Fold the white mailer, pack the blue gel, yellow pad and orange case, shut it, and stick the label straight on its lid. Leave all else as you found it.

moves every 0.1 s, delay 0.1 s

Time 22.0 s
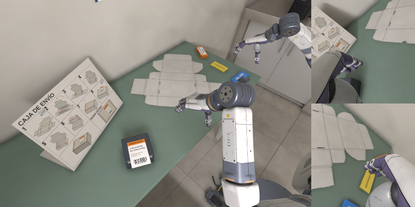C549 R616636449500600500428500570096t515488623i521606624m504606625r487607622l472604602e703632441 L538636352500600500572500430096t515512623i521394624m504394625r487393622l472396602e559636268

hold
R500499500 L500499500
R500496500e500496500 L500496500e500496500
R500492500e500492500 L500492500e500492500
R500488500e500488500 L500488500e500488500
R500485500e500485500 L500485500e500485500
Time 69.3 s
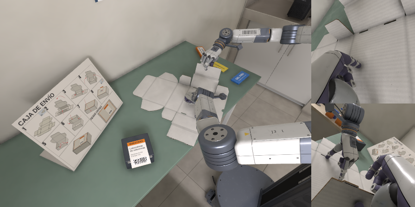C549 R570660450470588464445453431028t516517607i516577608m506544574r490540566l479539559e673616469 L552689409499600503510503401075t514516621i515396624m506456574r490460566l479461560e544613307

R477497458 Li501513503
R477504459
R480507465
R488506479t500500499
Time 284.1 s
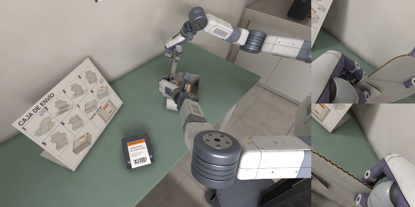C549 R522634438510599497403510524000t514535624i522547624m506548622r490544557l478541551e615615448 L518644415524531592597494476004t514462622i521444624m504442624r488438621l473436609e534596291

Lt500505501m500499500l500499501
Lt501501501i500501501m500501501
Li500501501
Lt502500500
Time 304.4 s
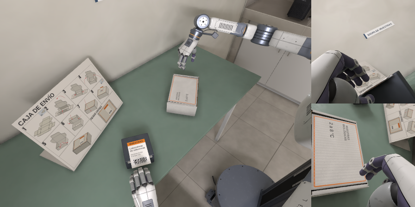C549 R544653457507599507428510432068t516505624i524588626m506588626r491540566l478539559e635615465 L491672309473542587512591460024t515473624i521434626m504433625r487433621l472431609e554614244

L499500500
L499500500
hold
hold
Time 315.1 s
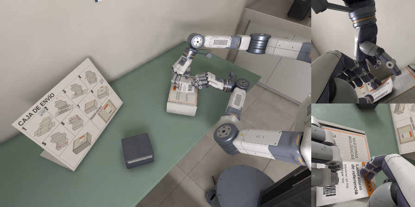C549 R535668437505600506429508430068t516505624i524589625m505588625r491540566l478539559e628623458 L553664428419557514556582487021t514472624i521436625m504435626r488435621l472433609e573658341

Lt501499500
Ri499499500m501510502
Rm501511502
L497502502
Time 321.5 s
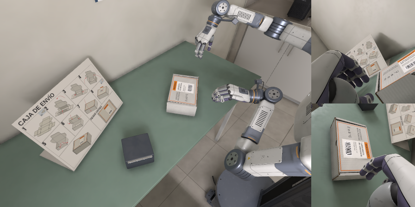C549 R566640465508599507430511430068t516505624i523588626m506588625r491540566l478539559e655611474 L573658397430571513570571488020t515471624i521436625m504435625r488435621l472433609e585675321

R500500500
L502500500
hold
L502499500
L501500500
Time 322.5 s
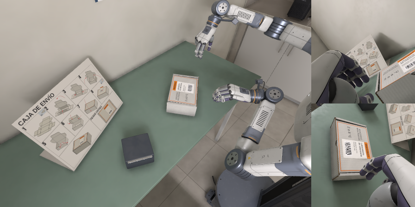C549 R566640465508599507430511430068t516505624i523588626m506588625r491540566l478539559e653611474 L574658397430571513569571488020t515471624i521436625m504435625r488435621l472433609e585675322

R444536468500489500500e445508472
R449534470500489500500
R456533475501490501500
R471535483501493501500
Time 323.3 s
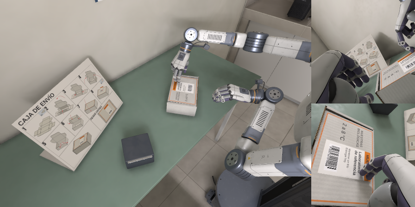C549 R535667447506599509447511416068t515505624i523588626m506588625r491540566l478539559e623619455 L573658396430571513570571488020t515471624i521436625m504435625r488435621l472433609e586675322

R500507501i500501500m500501501
R500507501500500499500
Rm500502501
Rm500503501
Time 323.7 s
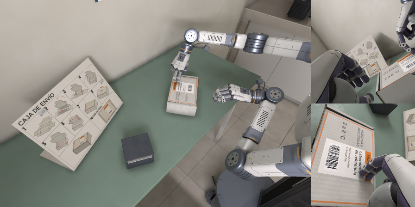C549 R535668447504600508447509416067t515505624i523587625m506587625r491540566l478539559e623620454 L574658396430570513569571488020t515471624i521436625m504435625r488435621l472433609e586675321

Ri501502500
Rm500504501
Ri501503500
hold
R501498502m500504502
R503482503i500503500m500505502
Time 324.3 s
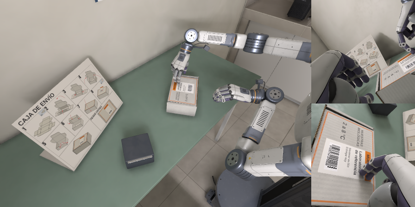C549 R535668447504600508447509416067t515505624i524587625m507587625r491540566l478539559e623620454 L574658396430570513569571488020t515471624i521436625m504435625r488435621l472433609e586675322

R510467509i500501499
R521459518i500499500m500499499e518481520
R534463527m500497499e530484526
R541466534
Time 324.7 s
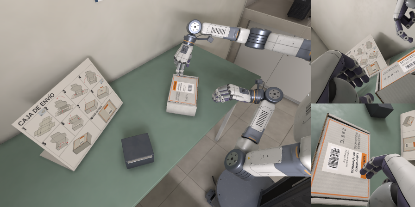C549 R539658450505599509447510416070t515505624i524589625m506591626r491540566l478539559e626616459 L573658396430571513570571488020t515471624i521436625m504435625r488435621l472433609e585675322

R544469537
R543469537
R534476528
R519486515
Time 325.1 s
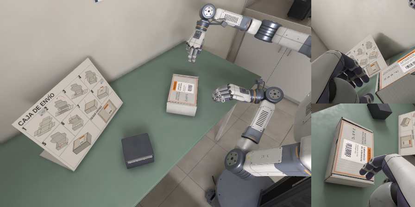C549 R557644466505599509447510416069t515505624i524589625m506589626r491540566l478539559e640611468 L573658397430571513570571488020t515471624i521436625m504435625r488435621l472433609e585675322

hold
hold
hold
hold
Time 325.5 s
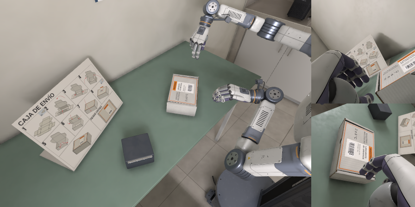C549 R559642468505599509447510416069t515505624i524589625m506589626r491540566l478539559e644610470 L573658396430571513570571488020t515471624i521436625m504435625r488435621l472433609e585675322

hold
hold
hold
hold
hold
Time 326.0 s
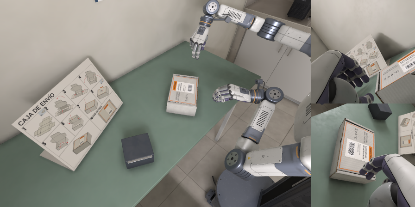C549 R560642468505599509447510416069t515505624i524589625m506589626r491540566l478539559e644610470 L574658397430571513570571488020t515471624i521436625m504435625r488435621l472433609e585675322

hold
hold
hold
hold
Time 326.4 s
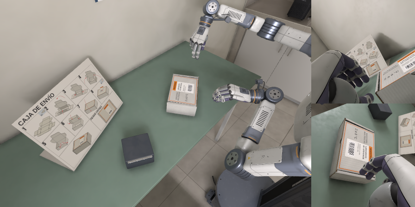C549 R560642468505599509447510416069t515505624i524589625m506589626r491540566l478539559e643610470 L574658397430571513569571488020t515471624i521436625m504435625r488435621l472433609e585675322

hold
hold
hold
hold
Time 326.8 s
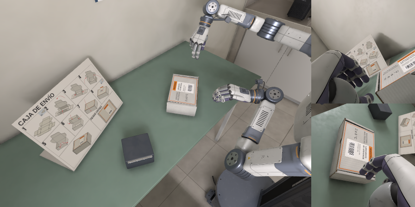C549 R559642468505599509447510416069t515505624i524589625m506589626r491540566l478539559e643610470 L574658397430571513570571488020t515471624i521436625m504435625r488435621l472433609e585675322

done
